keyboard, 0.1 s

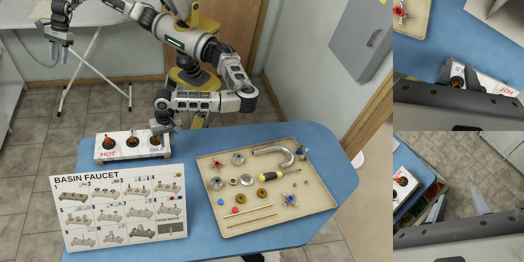R -556 744 1004, -20 88 -44, -90 0 43, 52. L -74 880 676, 5 99 -13, -93 0 -38, 27. Base. Camera 1040, 4 76 64, 100 -5 0

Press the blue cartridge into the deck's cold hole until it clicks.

L> d23 f2 s3
